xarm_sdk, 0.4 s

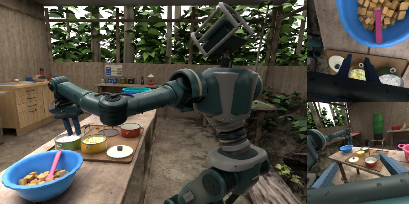R 411 -180 346, 2 100 -7, 100 -1 8, 110. L 271 626 177, -5 -19 -98, 71 68 -17, 32. Base. Camera -499 702 459, 84 -51 -20, -52 -86 2
right.set_servo_cartesian([410.8, -179.7, 346.5, 130.8, -83.9, 138.4])
right.set_gripper_position(850)
left.set_servo_cartesian([271.1, 626.5, 176.5, -170.1, 5.9, 134.9])
left.set_gripper_position(251)
base.move(0.0, 0.0, 0.0)

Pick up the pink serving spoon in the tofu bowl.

right.set_servo_cartesian([410.8, -179.6, 346.5, 130.9, -83.9, 138.4])
left.set_servo_cartesian([261.3, 691.6, 131.7, -179.0, -7.5, 154.1])
